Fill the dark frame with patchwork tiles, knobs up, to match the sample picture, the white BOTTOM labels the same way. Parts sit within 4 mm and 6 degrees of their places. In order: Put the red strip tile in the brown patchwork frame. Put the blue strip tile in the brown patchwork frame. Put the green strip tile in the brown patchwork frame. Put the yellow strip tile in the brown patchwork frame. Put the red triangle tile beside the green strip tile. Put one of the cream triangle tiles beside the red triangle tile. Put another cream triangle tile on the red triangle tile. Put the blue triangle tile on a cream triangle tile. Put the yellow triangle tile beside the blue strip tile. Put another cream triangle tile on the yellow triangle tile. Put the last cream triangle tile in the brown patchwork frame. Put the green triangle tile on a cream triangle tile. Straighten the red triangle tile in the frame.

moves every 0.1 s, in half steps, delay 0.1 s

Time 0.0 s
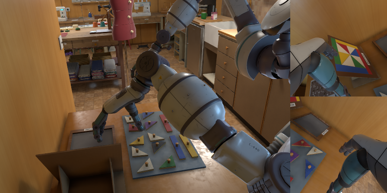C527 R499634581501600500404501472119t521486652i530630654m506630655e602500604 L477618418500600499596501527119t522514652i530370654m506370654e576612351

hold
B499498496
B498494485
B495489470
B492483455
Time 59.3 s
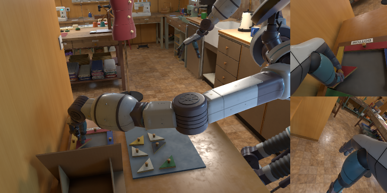C527 R578634682501600500403501524119t521486652i530630654m506630655e680500650 L416674485500600500570500429003t521461653i524428655m509446589e536607425

L499510498
L499512498
L500512500
L499512498e497498504
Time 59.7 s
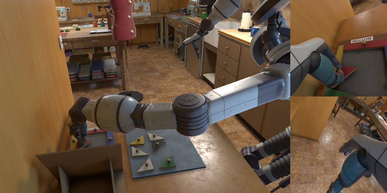C527 R578634682501600500403501524119t521486652i530630654m506630655e680500650 L416676485499600500570501429003t521461653i524428655m509446589e537608425

L497510495
L497506495
L499508498
L500506500t501497499i500502499m500500499
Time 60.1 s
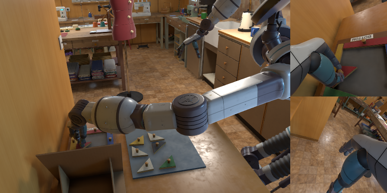C527 R578634682501600500403501524119t521486652i530630654m506630655e680500650 L415678484499600500570501429003t521461653i524428655m509446589e536608425

L500508500
L500506500
L500500500
hold
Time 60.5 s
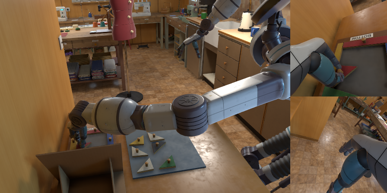C527 R579634682501600500403501524119t521486652i530630654m506630655e680500650 L415679484499600500570501429003t521460653i524428655m509446588e536609426

hold
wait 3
L500498500
Lt500499500i500501500
L500496500t500501500i500499500
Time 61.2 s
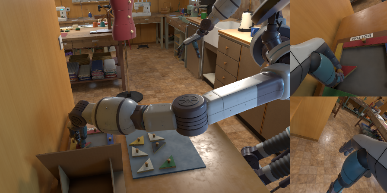C527 R578634682501600500403501524119t521486652i530630654m506630655e680500650 L415679484499600500570501429003t522460653i524428655m509446588e536609426

hold
L500496500t500501500i500499500
L500496500t500501500i500499500
L500482500499500498500t500502500i499498500
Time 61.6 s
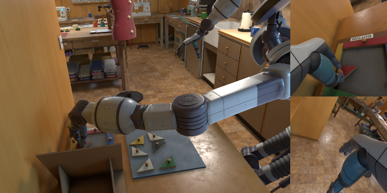C527 R578634682501600500403501524119t521486652i530630654m506630655e680500650 L415678484499600499570501429005t521461653i524427655m509446588e536609426

L503468505500500496500t500505500i499494500m500500501
L517450521t500504500i499493500m500500503
L538444539501496497500t500502500
L560456562500494500500t500499500m500500503e515462454
